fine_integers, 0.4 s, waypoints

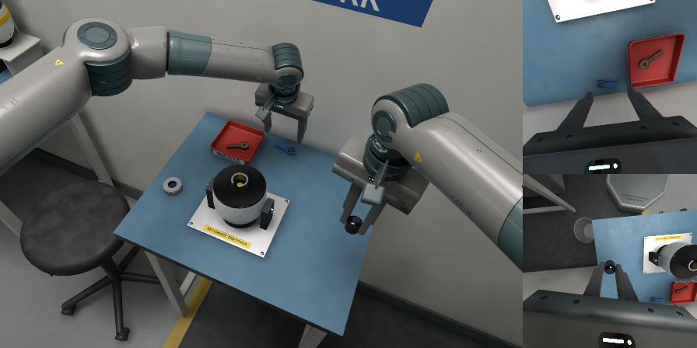R 612 -169 206, 0 0 -100, 0 100 0, 26. L 822 120 75, 23 6 -97, -22 98 1, 82. Base. Camera 240 -208 766, 50 34 -80, 60 -80 4
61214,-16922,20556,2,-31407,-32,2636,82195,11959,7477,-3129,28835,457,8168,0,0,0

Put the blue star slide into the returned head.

61217,-16916,20552,0,-31401,-21,1948,83266,11349,1607,-1841,28762,206,8168,-13,-2,-2
